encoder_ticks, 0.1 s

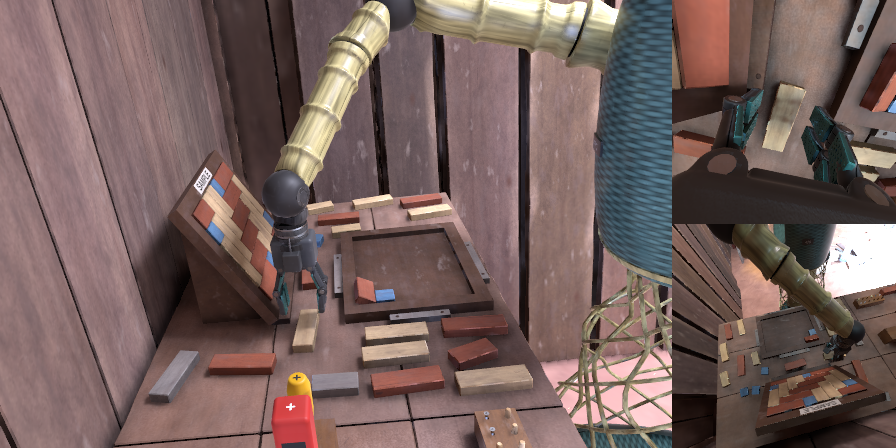R joints 107 5 48 89 -66 -52 -30, 737 113 63, -1 0 -100, -99 -16 1, 64. Torso joints 661. Base. Camera 408 970 642, 25 -87 -42, -97 -23 -10
3270,2100,2591,3062,1291,1456,1709,64,661,0,0,2048

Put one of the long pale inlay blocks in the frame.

3263,2095,2584,3058,1289,1464,1715,52,661,0,0,2048
